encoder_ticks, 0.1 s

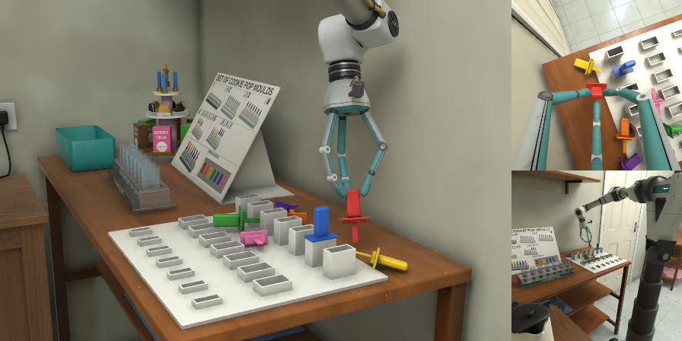R joints 54 92 -84 62 -88 78 79, 220 -767 114, -33 -7 -94, 29 94 -17, 24, tips 0 -20 199, 16 10 199, -13 8 197. Torso joints 525. Base. Camera -843 -681 419, 97 8 -25, 8 -100 0
2659,3096,1087,2750,1046,2937,2949,24,0,-20,199,16,10,199,-13,8,197,525,0,0,2048

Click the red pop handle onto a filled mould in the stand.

2660,3096,1089,2749,1045,2940,2948,3,0,-9,196,5,1,194,-5,3,194,525,0,0,2048
